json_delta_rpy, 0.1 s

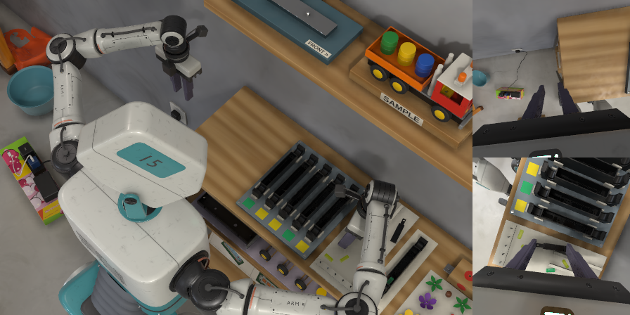R 475 -315 36, -4 17 -99, 97 24 0, 77. L 438 281 132, 0 0 -100, 3 -100 0, 35. Base. Camera -254 -656 1734, 35 37 -86, 70 -71 -2

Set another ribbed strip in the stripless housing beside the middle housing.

{"right": {"position": {"x": -0.1, "y": -0.5, "z": -4.0}, "grip": 0.58}}
